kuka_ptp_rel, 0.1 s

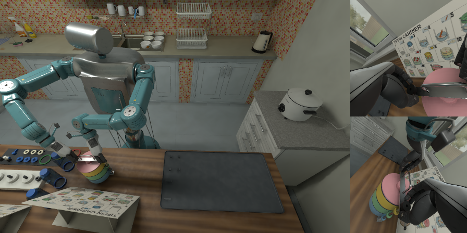R joints 94 37 -107 96 101 -37 -21, 482 -82 208, 0 0 -100, 31 95 0, 32, tips 15 24 124, 22 70 125, 4 70 125. L joints 90 12 -102 101 60 -106 138, 450 70 210, -1 0 -100, -67 -75 0, 32, tips 15 -24 125, 21 -71 125, 4 -71 126. Torso joints 391. Base. Camera 773 548 991, -66 -13 -74, -19 98 0

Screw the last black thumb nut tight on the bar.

R: GRIP(31.5)
L: PTP_REL {A1 -0.02, A2 -0.02, A3 0.09, A4 -0.02, A5 0.12, A6 -0.21, A7 0.27}
L: GRIP(32.7)
